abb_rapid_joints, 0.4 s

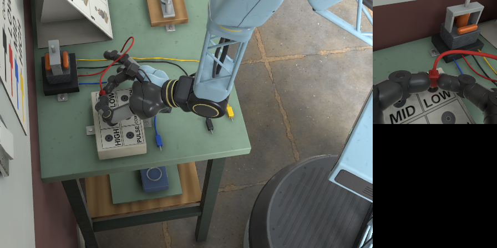R joints -36 46 -10 132 13 -58 97, 699 260 69, 86 20 -46, 23 -97 0, 7, tips 0 -18 158, 30 93 177, 0 12 160, -30 95 176. Torso joints 495. Camera 234 774 1142, 21 -44 -87, -86 -50 4
MoveAbsJ [-35.9,45.7,-9.7,132.1,12.6,-58.3,96.9], vmax, fine, tool0;
g_MoveTo 6.7;
Set_thumb [0.0,-17.6,157.7];
Set_index [30.3,93.4,176.7];
Set_middle [0.0,12.4,160.2];
Set_ring [-30.3,94.6,176.2];
Set_torso [494.5];

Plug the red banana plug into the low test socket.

MoveAbsJ [-35.8,46.6,-9.6,131.8,12.7,-58.8,97.0], vmax, fine, tool0;
g_MoveTo 0.0;
Set_thumb [0.0,3.6,144.1];
Set_index [30.3,95.6,175.5];
Set_middle [0.0,-19.8,136.0];
Set_ring [-30.3,95.1,176.4];
